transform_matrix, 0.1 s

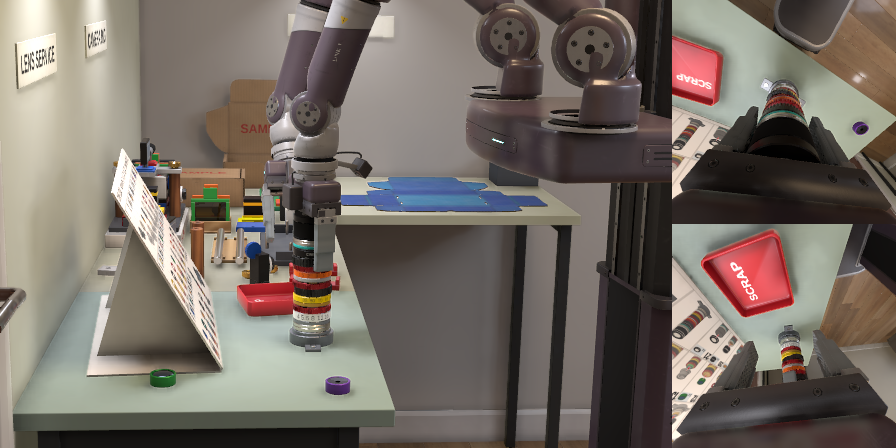R 417 -171 135, 0 48 -87, -100 -1 0, 78. L 415 -2 135, 0 -1 -100, -25 97 -1, 70. Base. Camera 672 1644 542, -17 -96 -21, -99 17 2
right matrix: 0.004 -1.000 -0.004 0.417 -0.875 -0.005 0.484 -0.171 -0.484 0.002 -0.875 0.135; gripper: 0.078
left matrix: -0.969 -0.246 0.001 0.415 -0.246 0.969 -0.006 -0.002 0.000 -0.006 -1.000 0.135; gripper: 0.070
base: 0.000 0.000 0.000

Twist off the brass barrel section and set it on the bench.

left matrix: -0.969 0.246 0.005 0.415 0.246 0.969 -0.007 -0.002 -0.007 -0.006 -1.000 0.135
